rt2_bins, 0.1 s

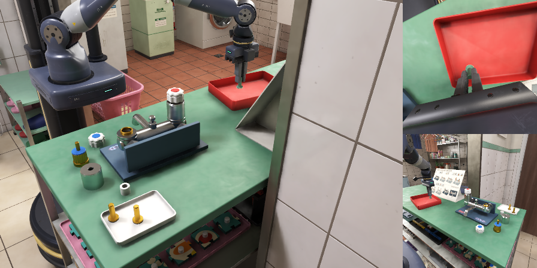R 508 439 86, 0 0 -100, 5 100 0, 10. Base. Camera 1280 -358 552, -66 53 -54, 63 78 1

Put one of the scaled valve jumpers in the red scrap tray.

0 128 128 119 128 128 128 255 128 128 128
